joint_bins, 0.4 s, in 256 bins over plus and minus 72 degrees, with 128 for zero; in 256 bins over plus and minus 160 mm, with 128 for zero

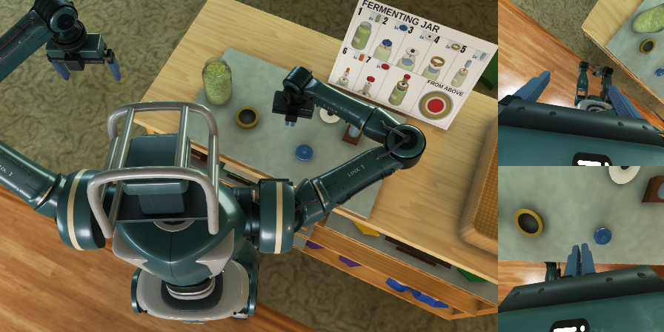R joints 115 64 -114 121 -82 83 -116, 386 -268 146, 1 0 -100, -17 -99 0, 5. L joints -21 137 56 100 138 -102 47, 353 223 418, 0 0 -100, 0 -100 0, 110. Torso joints 376. Base. Camera -239 -152 1292, 39 0 -92, 2 -100 0

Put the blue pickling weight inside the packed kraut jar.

126 136 126 132 123 127 126 101 128 128 128 128 128 128 128 255 128 128 128 128
